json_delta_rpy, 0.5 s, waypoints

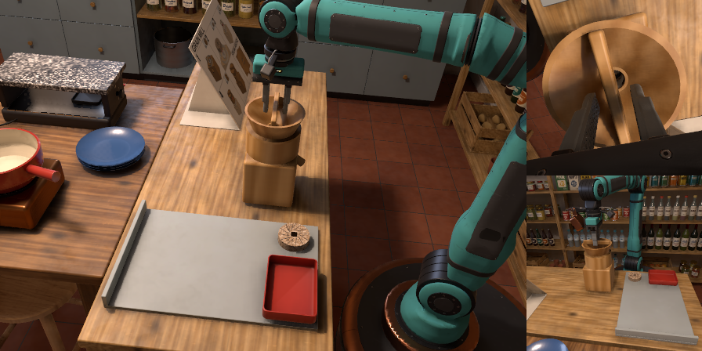R 569 -24 260, 0 0 -100, 97 26 0, 34. Camera 289 908 860, 23 -73 -64, -94 -35 5

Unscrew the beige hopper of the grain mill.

{"arm": {"position": {"x": -0.7, "y": 0.1, "z": 0.3}, "rotation": {"roll": 0.0, "pitch": 0.0, "yaw": 0.1}, "grip": 0.00}}
